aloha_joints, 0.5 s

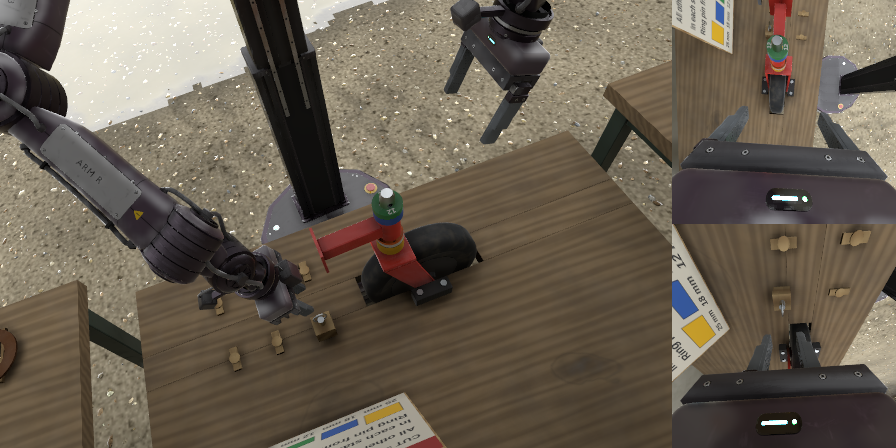R joints 56 38 -82 68 -58 -2 25, 518 -170 893, 1 33 -94, -100 2 -1, 34. L joints 106 53 -112 109 -62 18 54, 464 161 1130, -2 -34 -94, -100 6 0, 100. Torso joints 910. Base. Camera 858 -140 1614, -53 10 -84, 38 92 -13
[1.847, 0.932, -1.959, 1.895, -1.078, 0.312, 0.942, 0.91, 0.979, 0.658, -1.428, 1.194, -1.015, -0.033, 0.428, 0.31, 0.910, 0.000, 0.000, 0.000]

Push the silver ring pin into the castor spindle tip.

[1.847, 0.933, -1.959, 1.897, -1.078, 0.312, 0.942, 0.91, 0.918, 0.585, -1.452, 1.009, -0.924, 0.019, 0.339, 0.31, 0.910, 0.000, 0.000, 0.000]
